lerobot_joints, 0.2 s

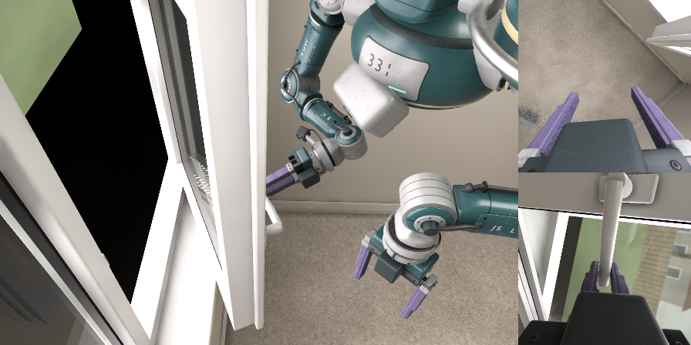R joints 11 17 -71 110 -52 -101 -3, 330 -124 1309, 83 -39 -39, 35 -17 92, 17. L joints 79 48 -82 101 83 -91 53, 350 200 1370, 0 0 -100, 0 -100 0, 80. Torso joints 1008. Camera 695 278 1974, -46 -49 -74, -73 68 0
{"right_j1.pos": 10.7, "right_j2.pos": 17.0, "right_j3.pos": -71.5, "right_j4.pos": 110.0, "right_j5.pos": -52.1, "right_j6.pos": -101.0, "right_j7.pos": -2.7, "right_grip.pos": 21, "left_j1.pos": 79.2, "left_j2.pos": 48.2, "left_j3.pos": -82.4, "left_j4.pos": 101.2, "left_j5.pos": 82.9, "left_j6.pos": -91.0, "left_j7.pos": 52.7, "left_grip.pos": 100, "t1.pos": 1007.9}

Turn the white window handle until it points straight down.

{"right_j1.pos": 8.4, "right_j2.pos": 16.5, "right_j3.pos": -71.5, "right_j4.pos": 110.9, "right_j5.pos": -54.8, "right_j6.pos": -100.7, "right_j7.pos": -3.7, "right_grip.pos": 0, "left_j1.pos": 79.1, "left_j2.pos": 48.1, "left_j3.pos": -82.4, "left_j4.pos": 101.2, "left_j5.pos": 82.8, "left_j6.pos": -90.9, "left_j7.pos": 52.7, "left_grip.pos": 100, "t1.pos": 1008.6}
